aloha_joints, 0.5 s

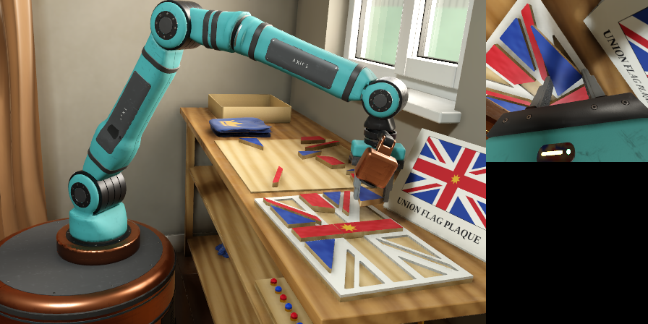R joints 66 26 81 0 73 67, 407 -767 810, 0 1 -100, 73 -68 0, 55. Camera -480 -1409 1202, 59 75 -30, 79 -61 5
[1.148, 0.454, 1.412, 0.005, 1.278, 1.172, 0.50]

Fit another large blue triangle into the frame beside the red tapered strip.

[1.163, 0.481, 1.392, -0.003, 1.269, 1.262, 0.41]
